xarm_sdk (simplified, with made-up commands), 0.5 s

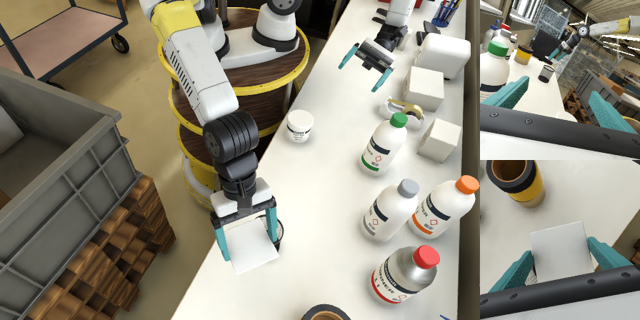R 785 -226 154, 37 3 -93, 7 -100 0, 99. L 422 260 223, 55 -83 -7, -79 -55 27, 110. Camera 1025 -338 773, -58 21 -78, 33 94 1
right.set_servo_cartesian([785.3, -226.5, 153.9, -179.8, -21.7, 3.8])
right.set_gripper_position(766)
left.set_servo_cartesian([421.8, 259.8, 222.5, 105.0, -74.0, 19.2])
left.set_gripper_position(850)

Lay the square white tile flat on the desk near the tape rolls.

right.set_servo_cartesian([857.9, -276.6, 88.6, -180.0, -22.1, 2.9])
right.set_gripper_position(690)
left.set_servo_cartesian([421.8, 259.7, 222.6, 104.9, -74.1, 19.2])
